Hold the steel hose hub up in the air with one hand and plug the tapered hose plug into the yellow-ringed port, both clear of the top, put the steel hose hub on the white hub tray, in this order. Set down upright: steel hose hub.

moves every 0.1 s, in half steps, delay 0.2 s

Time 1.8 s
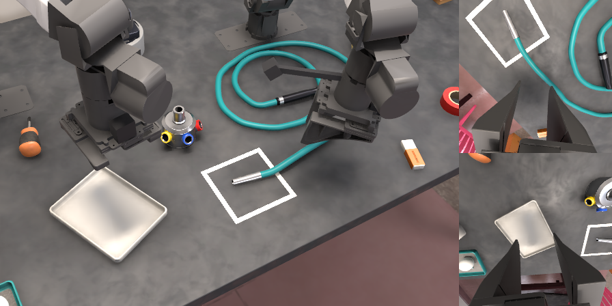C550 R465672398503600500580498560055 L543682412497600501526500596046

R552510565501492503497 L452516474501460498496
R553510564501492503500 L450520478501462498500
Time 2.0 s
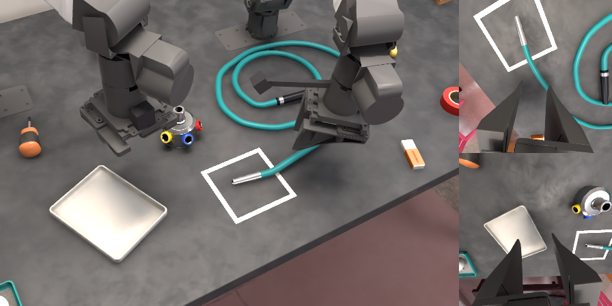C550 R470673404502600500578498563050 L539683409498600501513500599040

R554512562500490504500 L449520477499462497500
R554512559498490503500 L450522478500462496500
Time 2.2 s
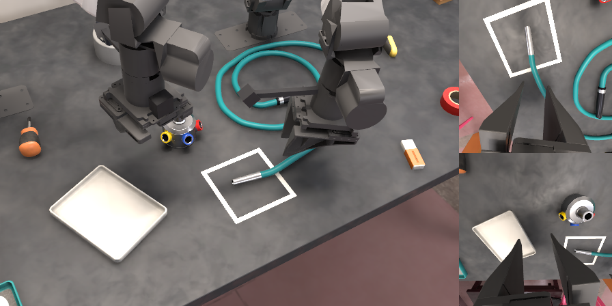C550 R475674411501600500576499565047 L534685407498600501499499600036

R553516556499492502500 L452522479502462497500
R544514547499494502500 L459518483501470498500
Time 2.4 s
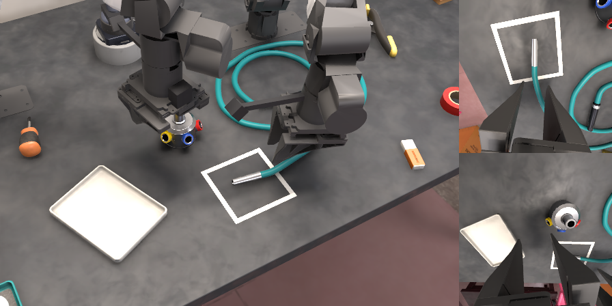C550 R481675417500600500573500568047 L529687404499600500486500599036

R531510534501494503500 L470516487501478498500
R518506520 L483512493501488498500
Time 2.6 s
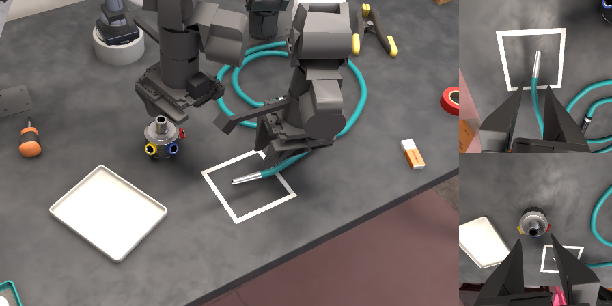C550 R486676422500600500572500570047 L524688402500600500474500596036

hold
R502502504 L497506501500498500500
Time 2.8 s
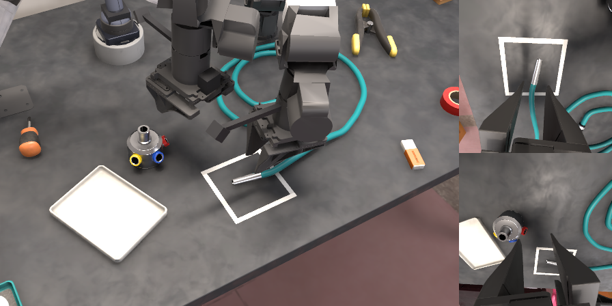C550 R489677425500600500570500571047 L522689401500600500467500594036

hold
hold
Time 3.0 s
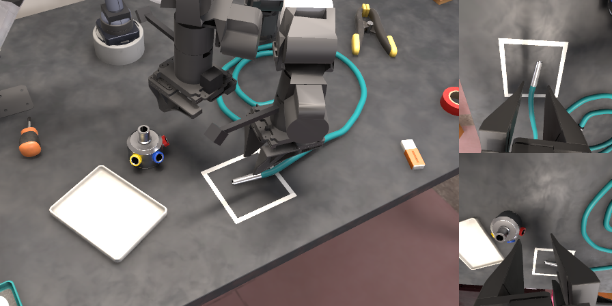C550 R489677425500600500570500571047 L521690401500600500467500594036

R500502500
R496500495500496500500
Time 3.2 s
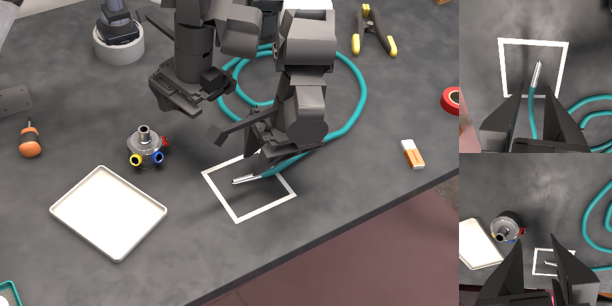C550 R489677425500600500570500571047 L521690401500600500466500594036

R488500488501490498500
R473500475501482498500
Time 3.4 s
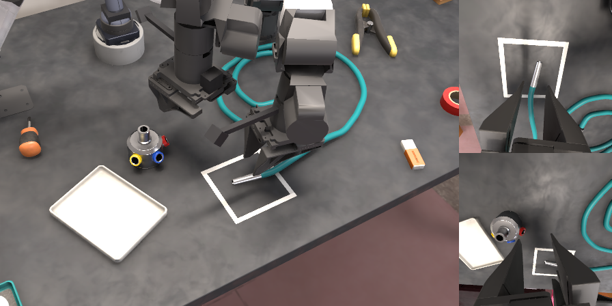C550 R489677425500600500570500571047 L521690401500600500466500594036

R458498461501476498500
R452496456502472497500
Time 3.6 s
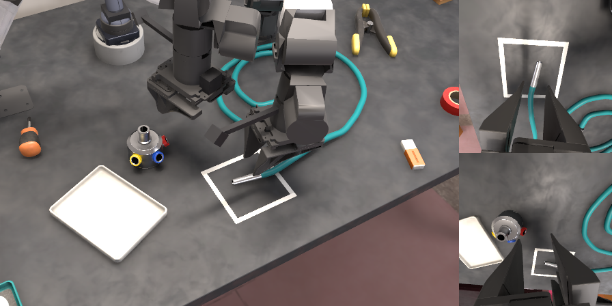C550 R488678424500600501567500574047 L521690401500600500466500594036

R454498457500472496500
R465498468499478497500
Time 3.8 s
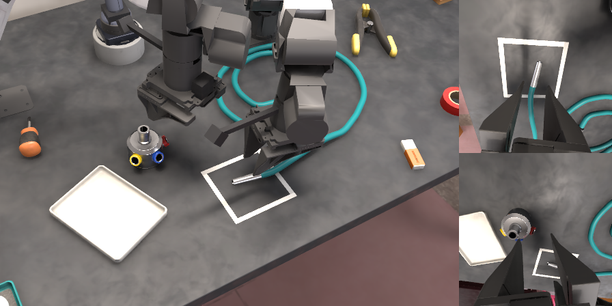C550 R483678419500600501560499580047 L521690401500600500466500594036

R477498480500486500500
R487498490
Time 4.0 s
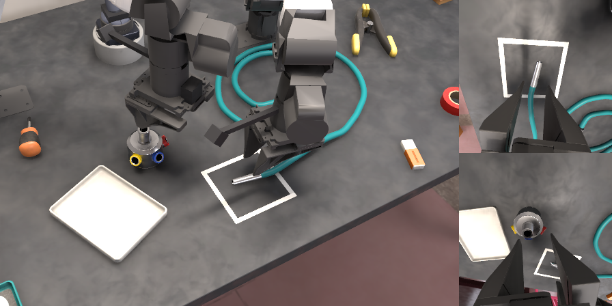C550 R479678415502600501553498585047 L521690401500600500466500594036

R493500496
hold
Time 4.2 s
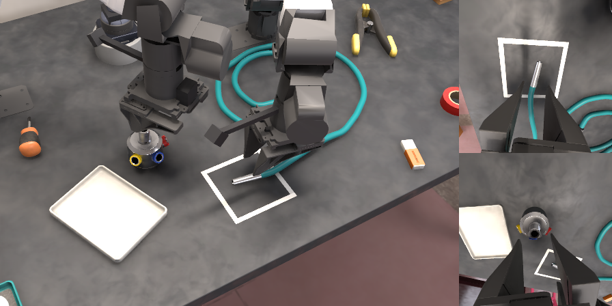C550 R477678414501600501549499587047 L521690401500600500466500594036

hold
R501504498 L500506500501502498500
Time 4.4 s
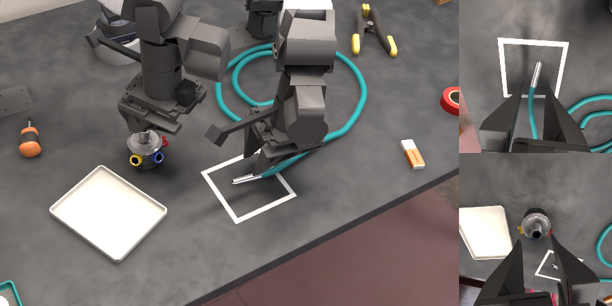C550 R477678414501600501549499587047 L521690401500600500466500594036

R501512498499502502500 L502512501
R501520498 L505524503502504497500
R501528498499504502500 L504534505503504495500
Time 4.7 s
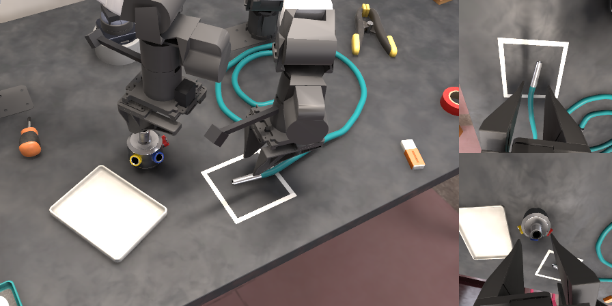C550 R477678414501600501549499587047 L521690401500600500467500594036

R500534500 L504540505504504493500
R498534499501502503500 L506540506
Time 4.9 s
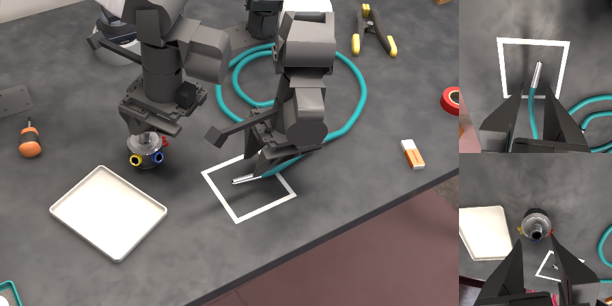C550 R477679414501600501549499587047 L522692401501600500467500594036

R499532497 L502534504
R500528500 L498528503
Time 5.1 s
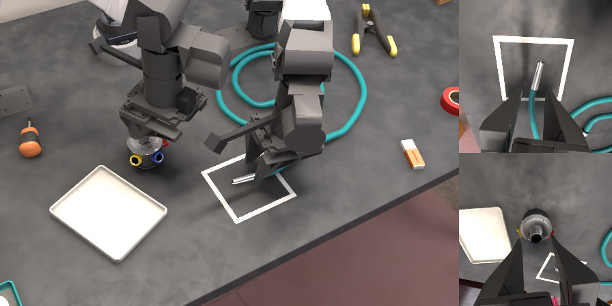C550 R477682414501600501550499586047 L522695401503600501468500595036

R499522502 L500520500
R498514499 L502514501
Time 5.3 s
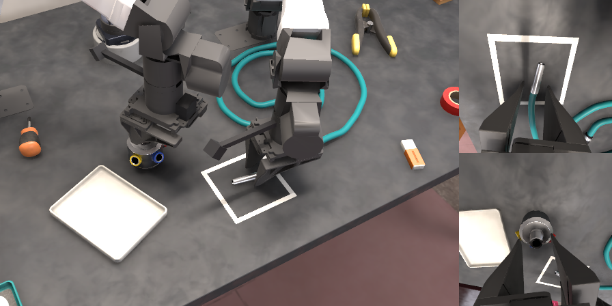C550 R477685414500600501550499586047 L523698402504600502468500595036

hold
R500506500
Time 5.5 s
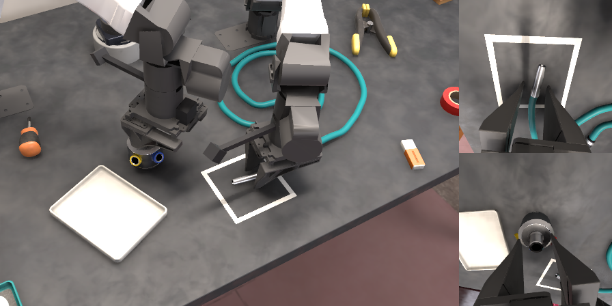C550 R477687414500600501550499587047 L523700402504600502468500595036

R500506500500500500460 L498508503503500499464
R498504499500500500460
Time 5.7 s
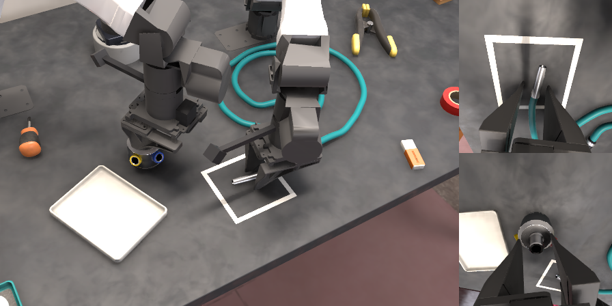C550 R477688414500600501550499586047 L523701402504600501468500595036

R499504502499500502464
hold
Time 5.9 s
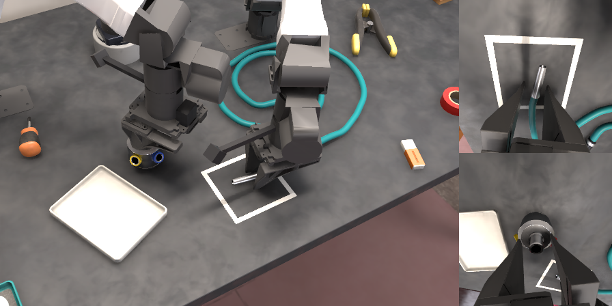C550 R477688414500600501550499586046 L523701402504600501468500595034

hold
R499502497
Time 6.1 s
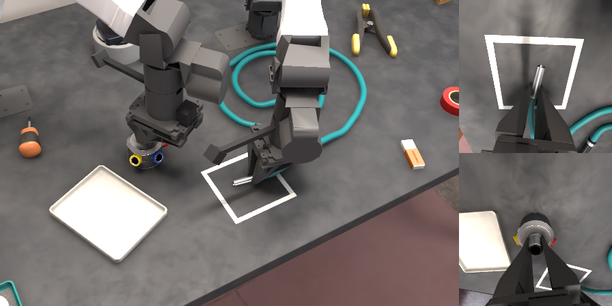C550 R477688414500600501550500587020 L523701401504600502468500595012

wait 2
R498496499 L500494504
R497488501500500500500 L500478504500502500500
R497470501 L502462501496504502500
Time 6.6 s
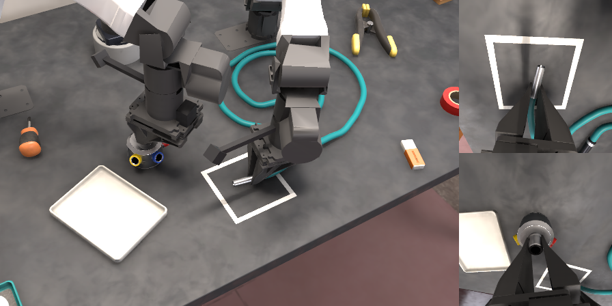C550 R477688414500600501550499586020 L523700402504600502468500595012

R497452501500500496500 L502450497494506506500
R503438506503496490500 L507452492488510509500
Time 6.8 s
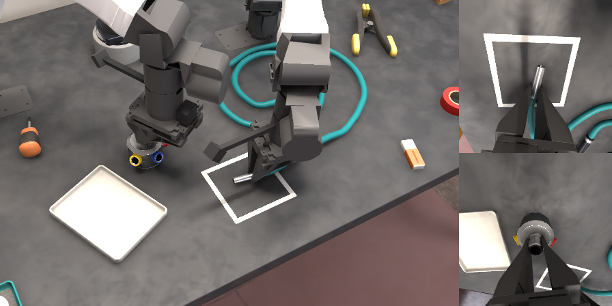C550 R477688414500600501550499586020 L523699402504600502469499595012

R508432510507492483500 L513462494482516515500
R516438516511486477500 L513472498481520517500
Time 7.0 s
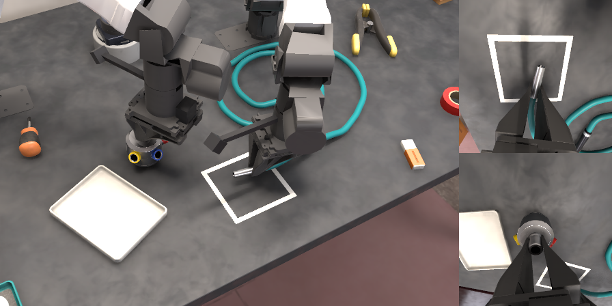C550 R477685414500600502550499587020 L523695402501600501471500596012

R522448522515482470500 L511480502480520518500
R523456525517480466500 L507482504480522518500
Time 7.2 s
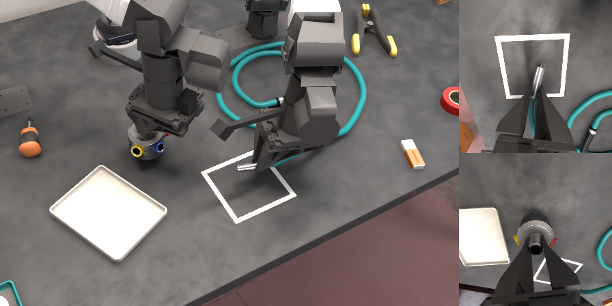C550 R478682415504600505547494588020 L525692402496600495477504597012

R522460526520478465500 L508482507480522518500
R523462528519476467500 L506482506478522517500
